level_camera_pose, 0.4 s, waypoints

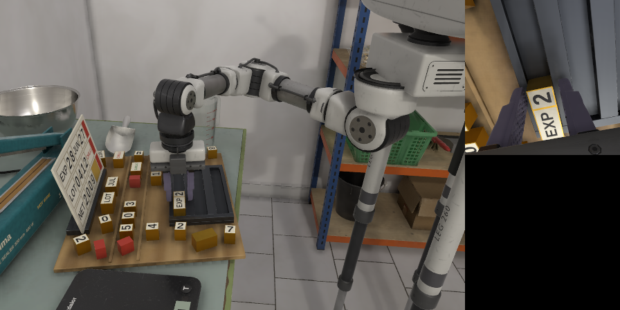R -101 476 698, 0 100 -1, 99 0 13, 35. Base. Camera 521, 2 47 88, 100 -3 0
R475619425500600499599500513035 B500500500

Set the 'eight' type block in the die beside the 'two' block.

R475617425501600499599500513035
